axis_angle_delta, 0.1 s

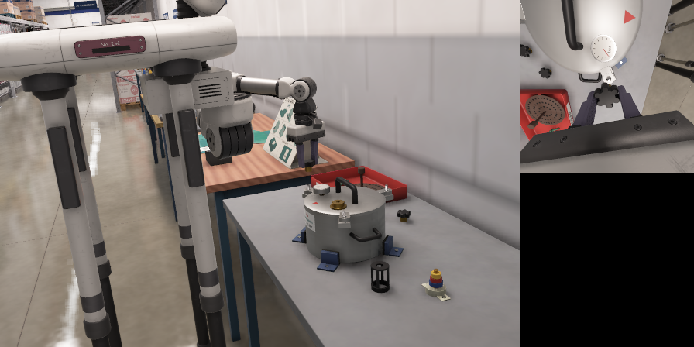R 504 132 240, 0 0 -100, -96 -27 0, 39. Base. Camera -26 -1242 660, 25 92 -29, 95 -29 -9

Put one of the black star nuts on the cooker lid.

position: -0.3 0.0 0.1; rotation: -0.12 0.93 0.35 0.3; gripper: 2.9
base: 0.0 0.0 0.0
